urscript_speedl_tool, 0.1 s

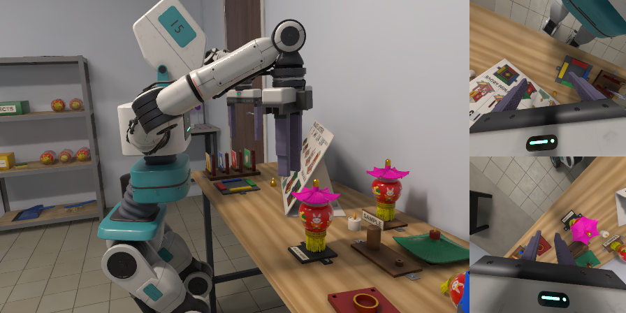R 107 184 703, 1 100 0, 60 -1 80, 36. L 30 200 1257, 0 100 0, -73 0 69, 110. Base. Camera 443, -1 22 98, 100 4 0

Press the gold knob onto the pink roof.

speedl(in_tool([0.000, 0.000, 0.000, 0.00, 0.00, 0.00]), a=5) # right
rq_move(184) # right
speedl(in_tool([0.000, 0.000, 0.000, 0.00, 0.00, 0.00]), a=5) # left
rq_move(36) # left
set_base([0.000, 0.000, 0.00])
